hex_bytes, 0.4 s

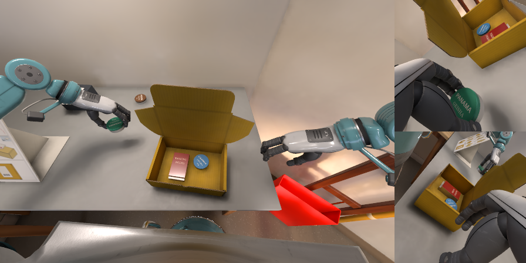R 225 360 158, -10 99 2, -97 -11 24, 51, tips 15 14 124, 21 80 125, 4 80 125. L -286 390 303, -1 100 1, -98 0 -21, 49, tips 15 -13 124, 22 -77 125, 4 -77 126. Base. Head 4 55. Camera 512, 0 82 57, 100 0 0

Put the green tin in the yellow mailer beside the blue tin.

80080080080080080076E800800800800800800800800800BF05A87F57FD800A7DA54800800800800800800800800800800800800800800
